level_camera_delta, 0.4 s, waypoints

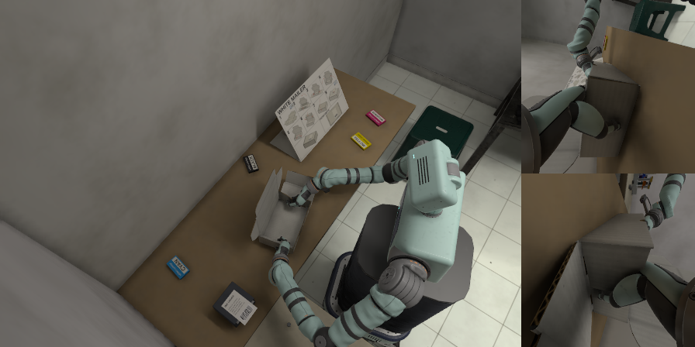R 40 1516 767, -69 68 26, -42 -7 -90, 0, tips 14 36 104, 17 45 105, 4 46 104. L -18 1513 558, -37 80 47, -49 26 -83, 5, tips 14 -29 104, 19 -46 103, 4 -46 104. Base. Camera 1542, -5 86 52, 100 6 0

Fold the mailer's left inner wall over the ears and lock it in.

R499506501500499501500t504522489i499484492m500494497 L502510500502502501495t499475489i499506498m500503498 B500500500
